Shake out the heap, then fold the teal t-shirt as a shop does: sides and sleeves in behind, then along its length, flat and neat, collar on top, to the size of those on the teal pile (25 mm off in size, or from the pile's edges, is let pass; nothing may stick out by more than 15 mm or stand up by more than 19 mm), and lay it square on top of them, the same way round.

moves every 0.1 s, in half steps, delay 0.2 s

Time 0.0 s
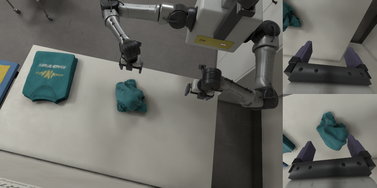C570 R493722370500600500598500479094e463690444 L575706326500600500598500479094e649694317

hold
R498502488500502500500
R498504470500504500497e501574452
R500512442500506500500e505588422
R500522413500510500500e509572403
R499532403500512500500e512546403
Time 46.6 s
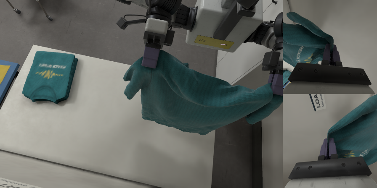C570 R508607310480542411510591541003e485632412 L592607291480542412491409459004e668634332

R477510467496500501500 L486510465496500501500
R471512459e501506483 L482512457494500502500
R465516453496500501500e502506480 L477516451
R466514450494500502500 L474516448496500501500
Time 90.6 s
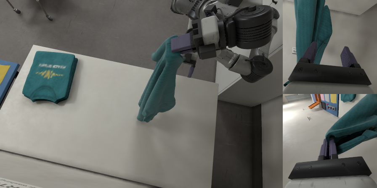C570 R523600322412547502547588499003e564631384 L553692346476545414596500473070e636677348

Re503502500 L464490455483476501483e452494530
L473492450483476501500e458500528
L480496443483478501500e465504524
Re504502499 L485500436486484502500e475508516
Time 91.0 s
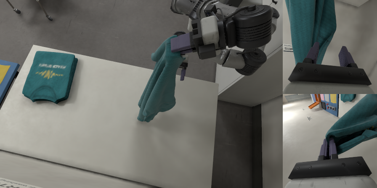C570 R523600322412547502547588499003e566631383 L545690339489536407599499488059e626671355

L490504433490490501497e488512508
Re506502498 L498512430e499514498
L502518435
L505516451
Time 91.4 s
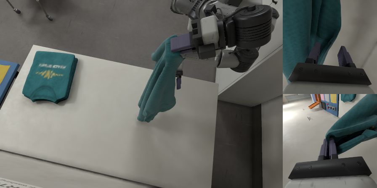C570 R523600322412547502547588499003e565631384 L541689325503525403600499503052e621673359

L505512469
L503506485
hold
hold
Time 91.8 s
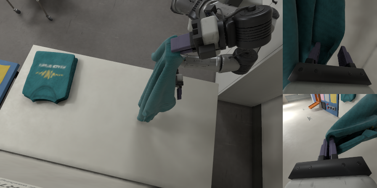C570 R523600322412547502547588499003e565631384 L542692314503524403600499503052e622675357

hold
hold
hold
hold
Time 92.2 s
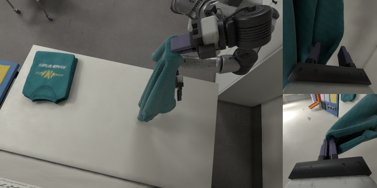C570 R523600322412547502547588499003e565631384 L542693313503524403600499503052e622676357

hold
hold
hold
hold
